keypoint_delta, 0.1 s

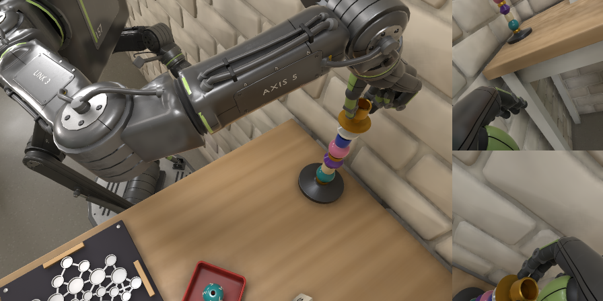R 224 387 352, -2 100 -2, 88 2 47, 23, tips 14 28 124, 24 66 125, 6 66 125, -9 40 63, -21 40 56. L -80 690 617, 13 95 -30, -82 27 50, 96, tips 15 12 123, 21 -106 124, 4 -106 125, -13 -107 122, -28 -104 102. Base. Camera 1553, 1 83 56, 100 -1 0

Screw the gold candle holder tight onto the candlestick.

R501501500510501518491499482t502510498i499495499m500495498r500500499l500501499 L501500501 B500500500
